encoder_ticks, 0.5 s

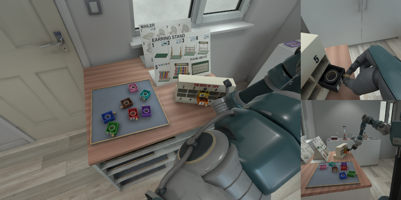R joints 35 120 -104 121 -157 64 30, 76 -656 888, 34 -54 -77, -84 -54 0, 0, tips 16 35 124, 16 55 125, 6 45 62, -10 43 56, -22 42 51. Torso joints 701. Base. Head -50 48. Camera 101 -67 1421, 43 -51 -74, -77 -64 0
2449,3417,865,3428,265,2774,2389,0,16,35,124,16,55,125,6,45,62,-10,43,56,-22,42,51,701,0,0,2048,1480,2591

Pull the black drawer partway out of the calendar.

2448,3421,858,3440,256,2779,2399,0,17,49,119,18,42,120,6,45,63,-10,43,56,-21,42,50,701,0,0,2048,1480,2591
